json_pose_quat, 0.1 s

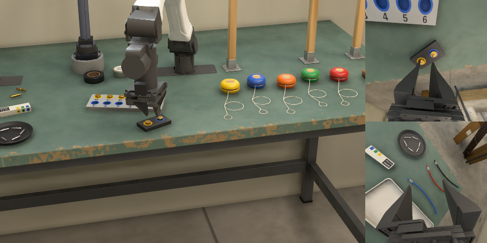R 307 -343 923, 62 31 -72, 77 -39 50, 75. L 406 176 840, 6 -1 -100, 35 94 1, 27. Camera 1810 103 1565, -88 9 -47, 12 99 -1
{"right": {"position": [0.307, -0.343, 0.923], "rotation": [0.062, 0.747, 0.549, 0.370], "gripper": 0.075}, "left": {"position": [0.406, 0.176, 0.840], "rotation": [0.028, 0.177, 0.984, 0.002], "gripper": 0.027}}

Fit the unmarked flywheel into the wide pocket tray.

{"left": {"position": [0.409, 0.169, 0.835], "rotation": [0.051, 0.185, 0.981, -0.004]}}
